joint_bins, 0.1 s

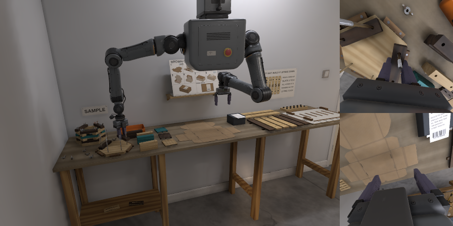R joints -25 8 -15 134 2 -108 15, 263 -184 230, 0 0 -100, 0 -100 0, 94. L joints 7 84 -71 86 -26 -2 -54, 183 598 70, 0 0 -100, 59 -80 0, 29. Torso joints 772. Base. Camera -1219 447 620, 95 -14 -28, -15 -99 -5

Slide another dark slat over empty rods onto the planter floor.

128 128 128 128 128 128 128 255 128 122 128 122 129 128 126 54 128 128 128 128
